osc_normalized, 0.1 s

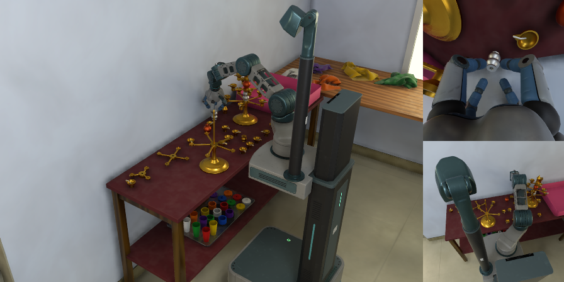R 701 -304 94, 24 -29 -93, 89 44 9, 47, tips 0 -33 158, 33 0 157, 0 33 158, -33 0 158. Base. Camera -709 1617 1273, 51 -69 -51, -80 -60 0

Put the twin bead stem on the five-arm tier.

[0.005, -0.012, -0.026, 0.000, 0.000, 0.000, 0.42, 0.000, 0.000, 0.000, 0.000, 0.000, 0.000, 0.000, 0.000, 0.000, 0.000, 0.000, 0.000, 0.000, 0.000, 0.000]
